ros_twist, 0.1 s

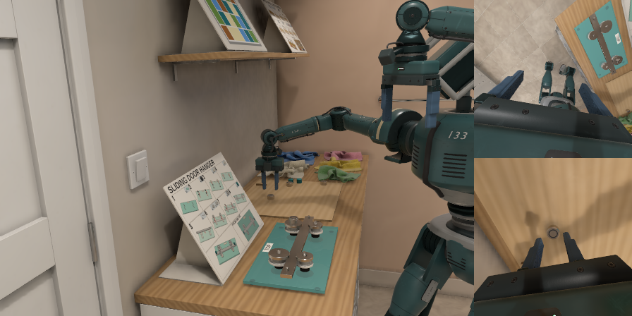R 317 -638 62, 1 1 -100, -75 66 0, 40. L 389 148 434, 0 0 -100, 0 -100 0, 110. Base. Camera 1065 803 570, -38 -90 -23, -92 40 -5

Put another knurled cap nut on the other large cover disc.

right_twist: {linear: {x: -0.001, y: 0.006, z: -0.098}, angular: {x: 0.00, y: 0.00, z: 0.00}}
right_gripper: {position: 0.040}
left_twist: {linear: {x: 0.000, y: 0.000, z: 0.000}, angular: {x: 0.00, y: 0.00, z: 0.00}}
left_gripper: {position: 0.110}
cmd_vel: {linear: {x: 0.000, y: 0.000}, angular: {z: 0.00}}
